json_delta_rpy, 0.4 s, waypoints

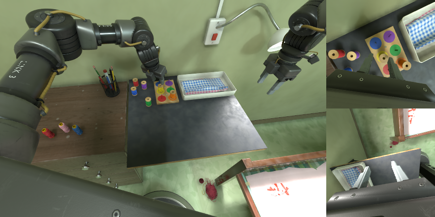R 652 -308 162, 0 0 -100, -93 -36 0, 60. L 669 172 85, 33 -10 -94, -30 -95 0, 42. Base. Camera 123 16 564, 60 14 -78, 23 -97 0

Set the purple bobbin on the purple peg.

{"right": {"position": {"x": 0.5, "y": 1.0, "z": -0.3}, "rotation": {"roll": -0.1, "pitch": 0.0, "yaw": 0.0}}, "left": {"position": {"x": 15.1, "y": 90.4, "z": -8.9}, "rotation": {"roll": -0.2, "pitch": 0.0, "yaw": 8.4}}, "base": {"forward": 0.1, "left": 0.0, "turn_left": 0.0}}
